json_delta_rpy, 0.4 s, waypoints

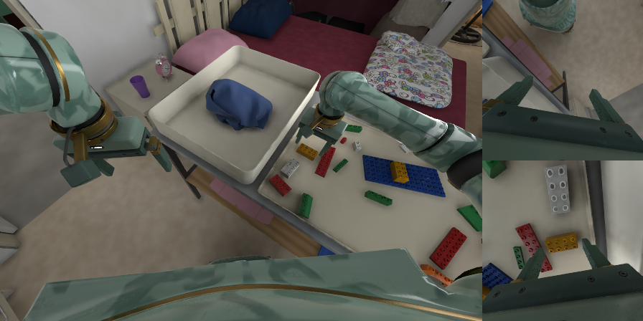R 479 -256 49, -1 0 -100, 66 75 -1, 73. L 357 193 195, 0 0 -100, 0 100 0, 110. Base. Camera 169 -6 512, 51 -4 -86, -8 -100 0

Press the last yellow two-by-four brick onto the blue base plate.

{"right": {"position": {"x": -1.9, "y": -0.7, "z": -20.0}}}
